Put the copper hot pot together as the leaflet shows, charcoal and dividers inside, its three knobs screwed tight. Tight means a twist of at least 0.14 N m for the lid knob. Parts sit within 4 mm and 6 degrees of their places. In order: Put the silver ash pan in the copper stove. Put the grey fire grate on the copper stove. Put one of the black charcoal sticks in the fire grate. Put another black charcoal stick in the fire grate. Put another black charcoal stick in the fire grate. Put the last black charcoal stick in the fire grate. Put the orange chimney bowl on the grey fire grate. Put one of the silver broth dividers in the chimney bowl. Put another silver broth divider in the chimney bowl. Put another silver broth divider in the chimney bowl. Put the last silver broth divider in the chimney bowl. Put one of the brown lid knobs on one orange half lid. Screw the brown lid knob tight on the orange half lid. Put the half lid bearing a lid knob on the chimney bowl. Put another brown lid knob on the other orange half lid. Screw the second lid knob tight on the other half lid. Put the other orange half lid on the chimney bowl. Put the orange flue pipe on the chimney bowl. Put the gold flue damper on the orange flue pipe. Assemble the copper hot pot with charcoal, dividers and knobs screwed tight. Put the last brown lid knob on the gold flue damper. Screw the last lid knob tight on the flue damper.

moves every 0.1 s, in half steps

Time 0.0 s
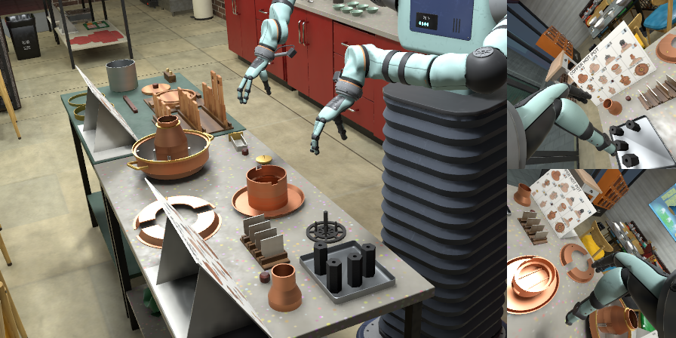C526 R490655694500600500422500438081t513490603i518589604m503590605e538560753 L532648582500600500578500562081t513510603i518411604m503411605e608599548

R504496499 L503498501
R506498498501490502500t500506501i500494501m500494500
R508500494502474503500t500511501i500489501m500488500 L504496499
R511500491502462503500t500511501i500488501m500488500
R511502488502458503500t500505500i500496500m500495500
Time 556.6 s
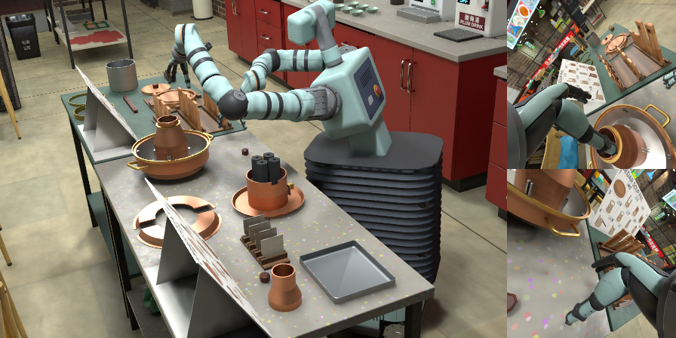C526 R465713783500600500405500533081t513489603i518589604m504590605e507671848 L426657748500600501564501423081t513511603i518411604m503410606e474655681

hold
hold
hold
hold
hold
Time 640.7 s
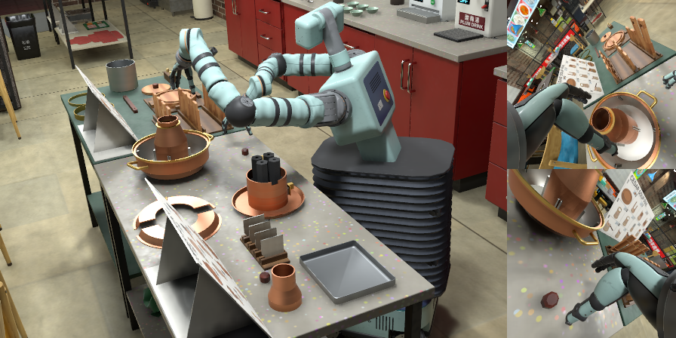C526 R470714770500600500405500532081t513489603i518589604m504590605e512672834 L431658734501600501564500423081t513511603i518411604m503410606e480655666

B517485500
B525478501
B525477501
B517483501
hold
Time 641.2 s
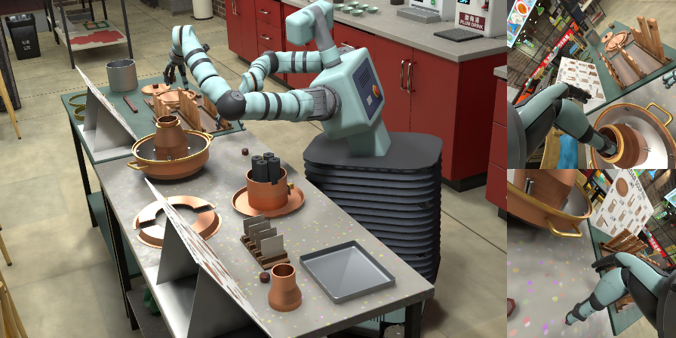C526 R462715784501600499405501532081t513489603i518589604m504590605e506672847 L424659750501600500564499424081t513511603i518411604m503410606e474655679

hold
hold
hold
hold
hold
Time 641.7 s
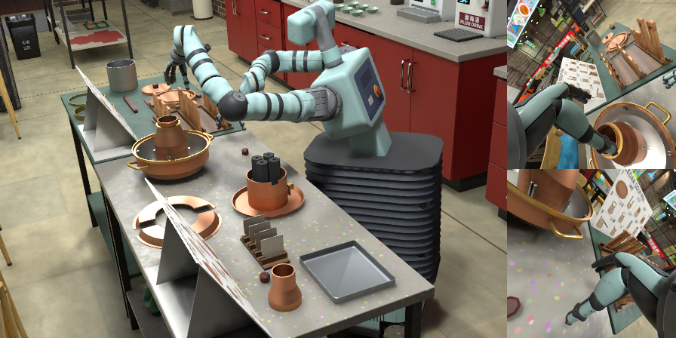C526 R463714783500600500405500532081t513489603i518589604m504590605e506672847 L425658747501600500565500424081t513511603i518411604m503410606e474655680

hold
hold
hold
hold
hold
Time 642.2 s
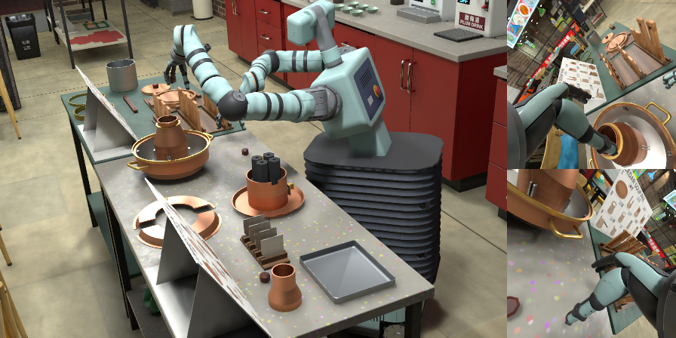C526 R464714782500600500405500532081t513489603i518589604m504590605e506672847 L425658747501600501565500424081t513511603i518411604m503410606e474655679

hold
hold
hold
hold
hold
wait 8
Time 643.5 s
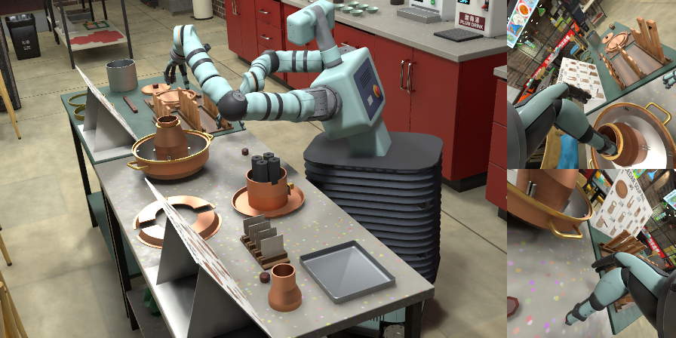C526 R464714782500600500405500532081t513489603i518589604m504590605e506672847 L425658747501600501565500424081t513511603i518411604m503410606e474655679

B494506500
B484515499
B477522498
B476523498
B483516499
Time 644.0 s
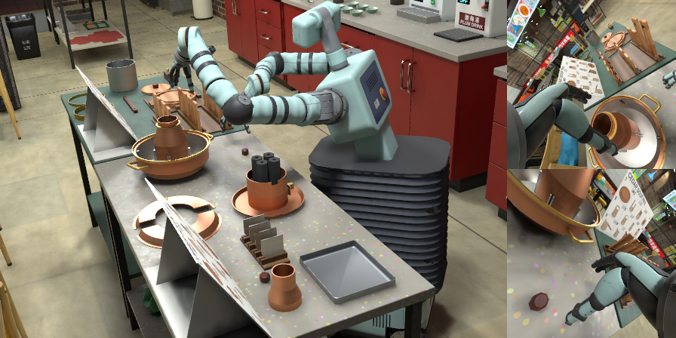C526 R469713771500600500405500532081t513489603i518589604m504590605e511672836 L430657736500600501564501423081t513511603i518411604m503410606e479655668

hold
hold
hold
hold
hold
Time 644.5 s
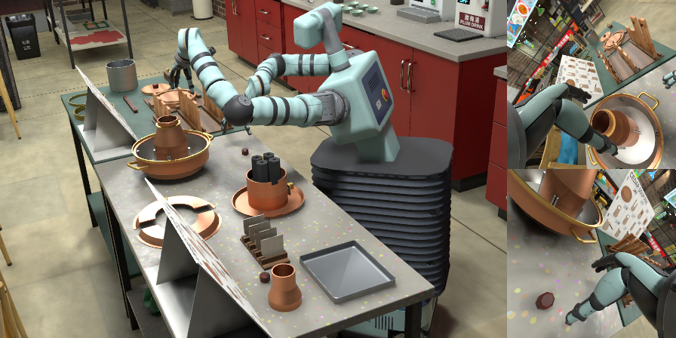C526 R469714771500600499405501533081t513489603i518589604m504590605e512672835 L430658736501600500564500423081t513511603i518411604m503410606e479655667

hold
hold
hold
hold
hold
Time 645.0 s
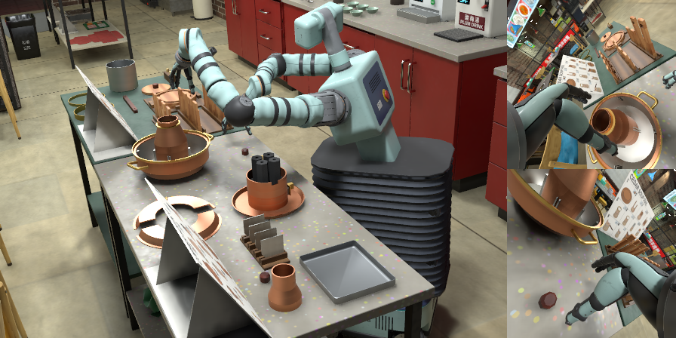C526 R469714770500600500405500533081t513489603i518589604m504590605e512672835 L430658735501600500564500423081t513511603i518411604m503410606e479655667

hold
hold
hold
B504496501
B513486502
